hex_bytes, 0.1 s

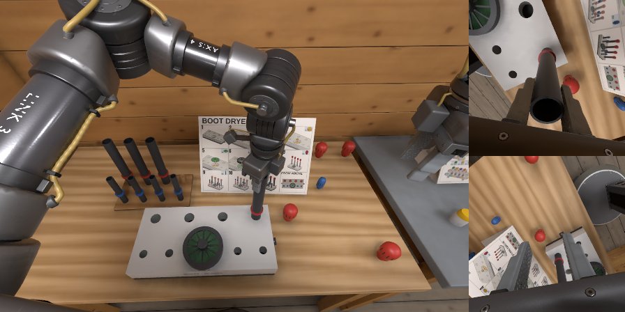R 317 272 238, 0 100 1, -28 1 -96, 40. L 69 436 316, 1 100 1, 60 -2 80, 31. Base. Camera 697, 0 73 69, 100 0 0

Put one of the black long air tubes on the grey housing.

800800800800800800A1E80380487280A80B7FFFFF800800800
